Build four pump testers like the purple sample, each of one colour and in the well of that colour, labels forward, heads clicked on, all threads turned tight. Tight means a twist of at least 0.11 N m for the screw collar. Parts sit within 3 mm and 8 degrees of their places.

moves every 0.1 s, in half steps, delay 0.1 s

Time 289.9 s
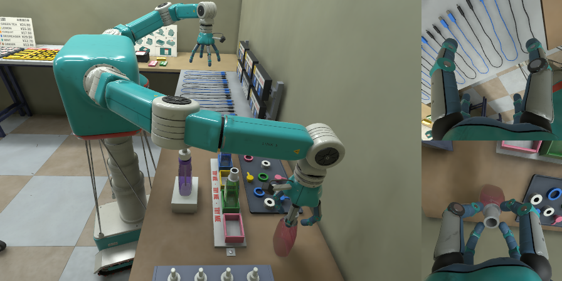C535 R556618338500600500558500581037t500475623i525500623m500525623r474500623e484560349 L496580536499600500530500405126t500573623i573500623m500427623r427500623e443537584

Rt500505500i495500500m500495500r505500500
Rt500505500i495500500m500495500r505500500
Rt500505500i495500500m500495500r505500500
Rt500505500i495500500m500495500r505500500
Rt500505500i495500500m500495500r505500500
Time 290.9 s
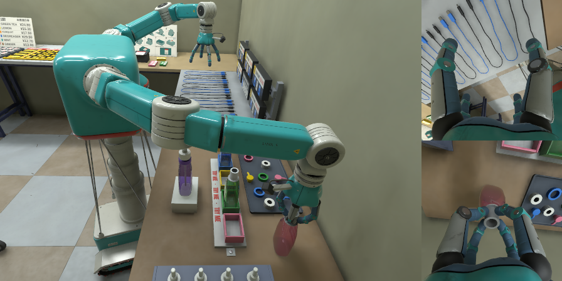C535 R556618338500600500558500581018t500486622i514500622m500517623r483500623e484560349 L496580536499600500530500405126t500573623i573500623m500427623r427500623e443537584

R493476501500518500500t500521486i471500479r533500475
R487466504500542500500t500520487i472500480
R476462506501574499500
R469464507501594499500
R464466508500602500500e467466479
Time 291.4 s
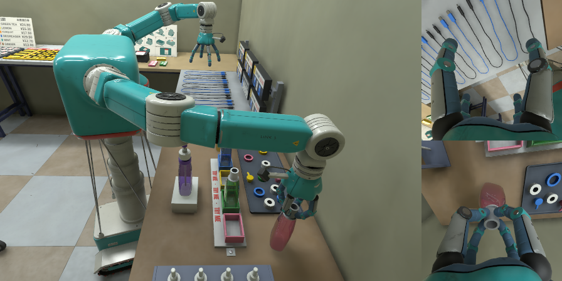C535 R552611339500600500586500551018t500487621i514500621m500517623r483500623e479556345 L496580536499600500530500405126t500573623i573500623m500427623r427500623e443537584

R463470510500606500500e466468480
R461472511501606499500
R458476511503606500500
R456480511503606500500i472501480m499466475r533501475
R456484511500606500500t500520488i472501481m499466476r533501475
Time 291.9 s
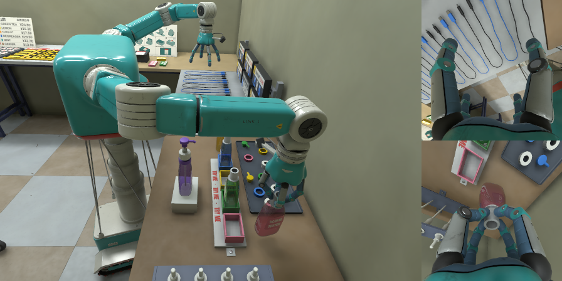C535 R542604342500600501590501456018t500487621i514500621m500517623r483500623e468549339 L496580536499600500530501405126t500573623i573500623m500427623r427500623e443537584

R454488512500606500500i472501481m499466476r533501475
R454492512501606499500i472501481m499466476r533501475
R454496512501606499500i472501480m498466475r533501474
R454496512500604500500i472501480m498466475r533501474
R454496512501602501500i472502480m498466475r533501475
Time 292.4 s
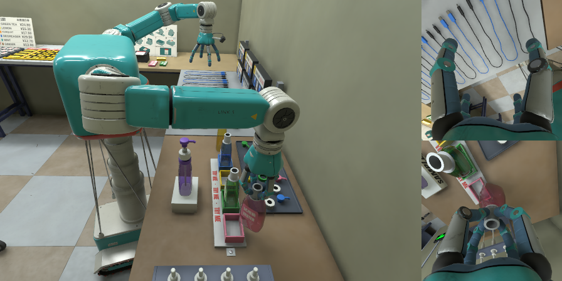C535 R530603346500600500512500401018t500487622i514500622m500517623r483500623e457544335 L496580536499600500530500405126t500573623i573500623m500427623r427500623e443537584

R463498510503586500500i472502480m498466475r533502475
R473498506501562499500i472502480m498466475r533502475
R484498504500536500500i472502480m498466475r533502475
R493496501500516500500i472502480m498466475r533502475
Rt499520487i472502480m498466475r533502475
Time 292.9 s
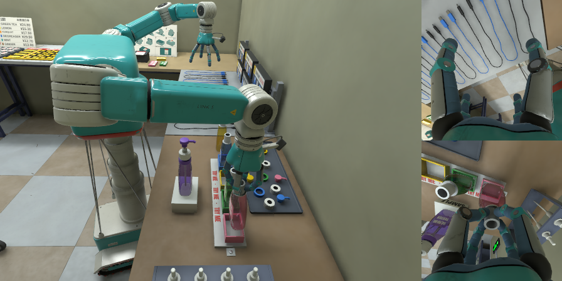C535 R522603348500600500454500411018t500487622i514500622m500517623r483500623e451541334 L496580536499600500530500405126t500573623i573500623m500427623r427500623e443537584

Rt499520487i472502480m498466475r533502475
R499498501t499520487i472502481m498466475r533502475
R500508500t499520487i472502481m498466475r533502475
R501522501t499520487i472502481m497466475r533502475
R501534501t499520488i472502481m497466475r533502475
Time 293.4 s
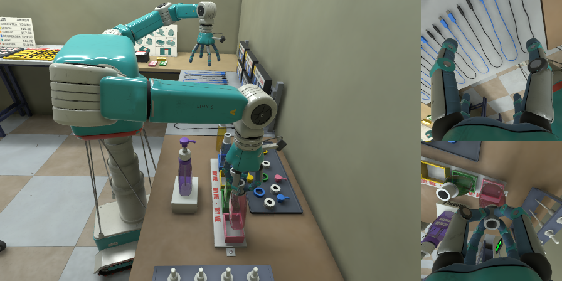C535 R522604348500600501453500412018t500486622i514500622m500517623r483500623e452541334 L496580536499600500530500405126t500573623i573500623m500427623r427500623e443537584

R500538500t499520488i472502481m497466475r533502475
R499536499t499519488i472502481m497466475r533502475
R500534500t499520487i472503481m497466475r533502475
R500524500t499520487i472503481m497466475r533502475
R499510499t499520488i472503481m497466475r533502475
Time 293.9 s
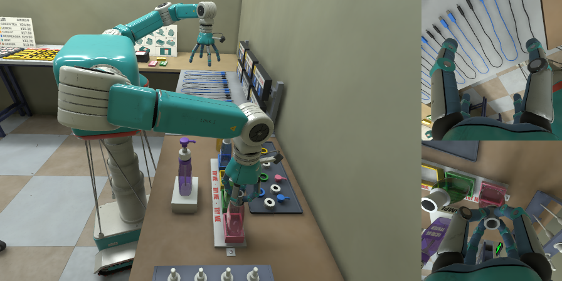C535 R522615348499600501453500412018t500486622i514500622m500517623r483500623e454543335 L496580536499600500530500405126t500573623i573500623m500427623r427500623e443537584

Rt499519488i472503481m497466475r533502475
Rt499519488i473503481m497467476r533503475
Rt499519487i473503481m497467475r533503475
Rt500510495i485502492m498481490r519502490
Rt500500501i499500500m500499500r501500500
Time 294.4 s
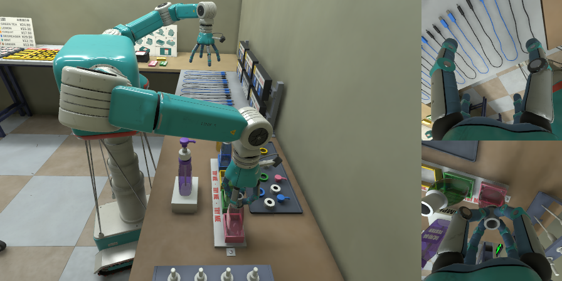C535 R523615348500600501453500412018t500486622i514500622m500517622r483500623e454543334 L496580537499600500530500405126t500573623i573500623m500427623r427500623e443537584

Rt500499500i501500500m500501500r499500500
Rt500498500i502500500m500502500r498500500
Rt500497499i503500499m500503499r497500499
Rt500491500i509500500m500508500r493500500
Rt500490500i510500500m500509500r491500500
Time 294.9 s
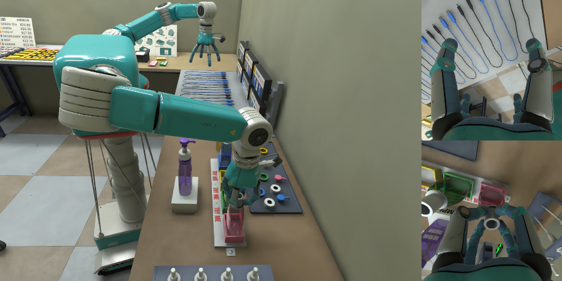C535 R523615348500600501453500412025t500482622i518500622m500521623r480500623e454543334 L496580536499600500530500405126t500573623i573500623m500427623r427500623e443537584

Ri508500501m500506501r494500501
Rm500502500r497500500
hold
R499482501500498500500
R499456501500494500500
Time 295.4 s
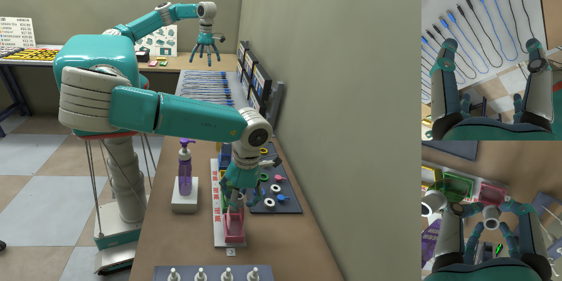C535 R522615348500600501453500411041t500473623i526500623m500527623r473500623e454543334 L496580536499600500530500405126t500573623i573500623m500427623r427500623e443537584

R498446510500484500500
R496458525500474500500
R496474555500458500500
R496486590500442500500
R493494614500432500500
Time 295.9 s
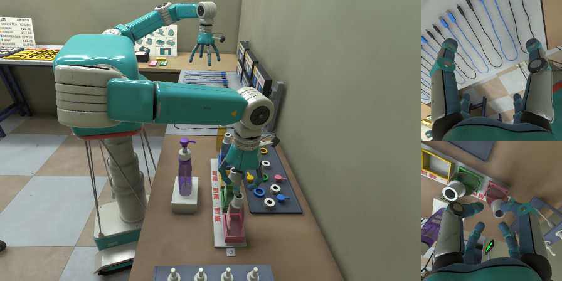C535 R522605357500600500479500402041t500473623i527500623m500527623r473500623e455542335 L496580536499600500530501405126t500573623i573500623m500427623r427500623e443537584

R492494624500428500500
R492494624500426500500e557516521
R492496624500426500500e567516529
R491494627500426500500e575518537
R490496626501428501500e579518547
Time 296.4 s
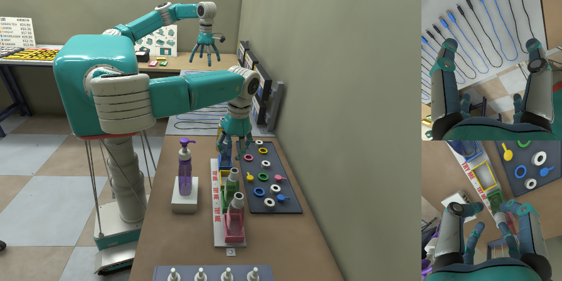C535 R520604391500600500546500411041t500473623i527500623m500527623r473500623e471547341 L496580536499600500530500405126t500573623i573500623m500427623r427500623e443537584

R492496624501426501500e580522555
R492496624500426500500e582524566
R492496624500426500500e580518579
R490494626500426500500e575516588
R490494623500428500500
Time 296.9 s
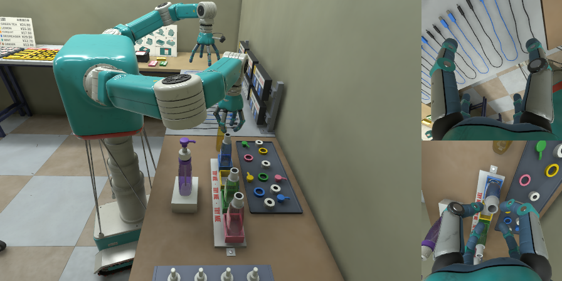C535 R519604425499600499593500463041t500473623i527500623m500527623r473500623e493552361 L496580536499600500530501405126t500573623i573500623m500427623r427500623e443537584

R490494617501430501500
R491496600501440501500
R492496572501458499500
R494498541501476499500
hold
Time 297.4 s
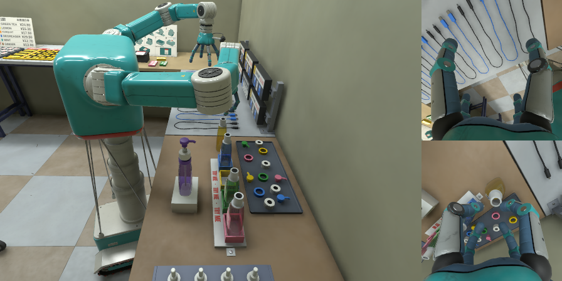C535 R517603451499600499599501516041t500473623i527500623m500527623r473500623e504555381 L496580537499600500530500405126t500573623i573500623m500427623r427500623e443537584

R499496501500498500500
hold
hold
R497522497
R499544496
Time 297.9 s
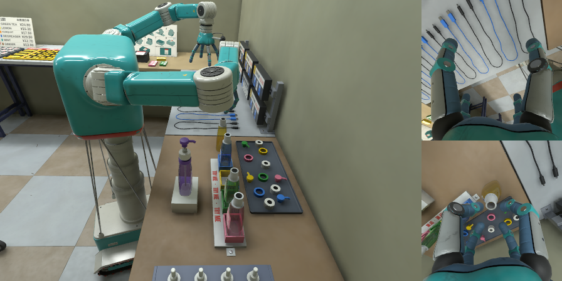C535 R517604452499600499598501518041t500473623i527500623m500527623r473500623e504556381 L496580537499600500530500405126t500573623i573500623m500427623r427500623e443537584

R500550497
R499544499
R497538500
R499530499
R499516499
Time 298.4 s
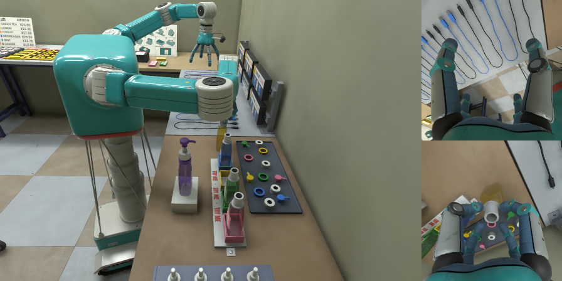C535 R517616452499600499598501518041t500473623i527500623m500527623r473500623e505562381 L496580536499600500530500405126t500573623i573500623m500427623r427500623e443537584

hold
hold
hold
hold
hold
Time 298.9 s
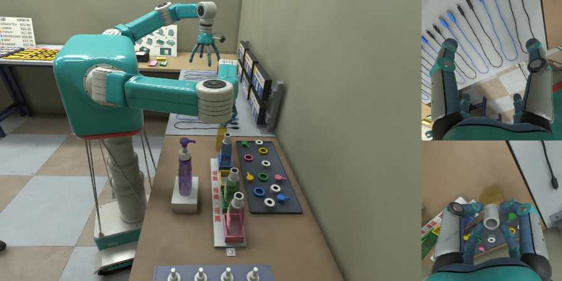C535 R517618452499600499598501518041t500473623i527500623m500527623r473500623e505563381 L496580536499600500530500405126t500573623i573500623m500427623r427500623e443537584

R499496499
hold
hold
Rt500503500i496500500m500497500r504500500
Rt500504500i495500500m500496500r505500500
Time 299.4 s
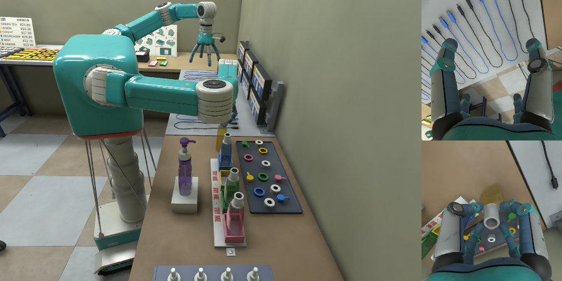C535 R517618451499600499598501518041t500473623i527500623m500527623r473500623e505563381 L496580537499600500530500405126t500573623i573500623m500427623r427500623e443537584

Ri495500500m500496500
Rt500504500i495500500m500496500r505500500
Rt500504500i495500500m500496500r505500500
Ri495500500m500496500r505500500
Rt500504501i495500500m500496500r505500500
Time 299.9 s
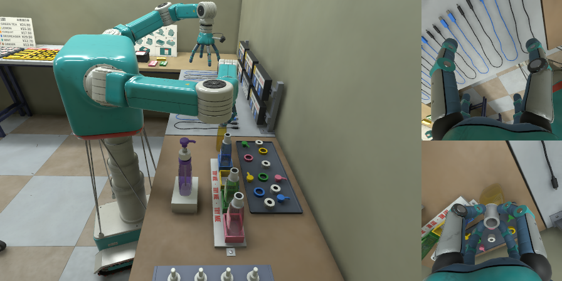C535 R517618451499600499598501518029t500480623i519500623m500521623r480500623e505563381 L496580537499600500530500405126t500573623i573500623m500427623r427500623e443537584

Rt500504501i495500500m500496500r505500500
Rt500504500i497500500m500496500r505500500
Rt500504499i500500499m500495500r500500499
Rt500502499i497500499m500499500r503500499
Rt500511495i483500492m500487493r516500492
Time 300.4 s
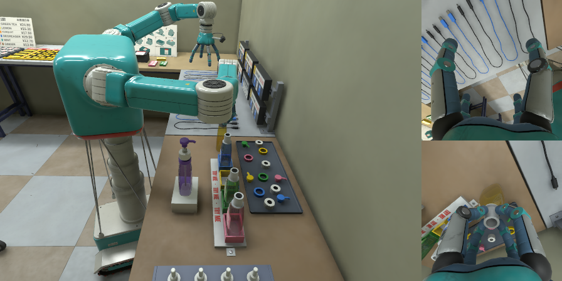C535 R517618451499600499598501518021t500483624i517500624m500517624r482500624e505563381 L496580536499600500530500405126t500573623i573500623m500427623r427500623e443537584

Rt500519489i472500483m500475484r528500483
Rt500524484i466500474m500468476r534500475
R496494498500498500500m500469477
R491482490500488500500t500523485i467500475
R484468477501470499500i467500476
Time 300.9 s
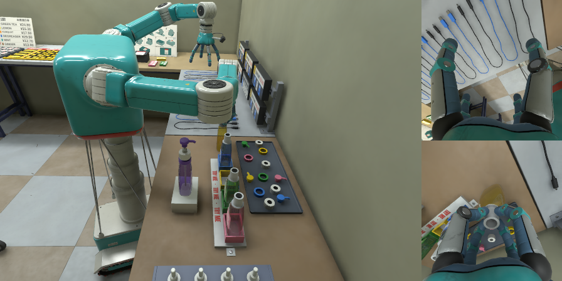C535 R517617451499600499598501520017t500485622i515500623m500516622r484500623e504562380 L496580537499600500530500405126t500573623i573500623m500427623r427500623e443537584

R471464453501440499500e479474454
R456468431500414500500
R450472421500398500500
R450474418500394500500
R450474418499394501500
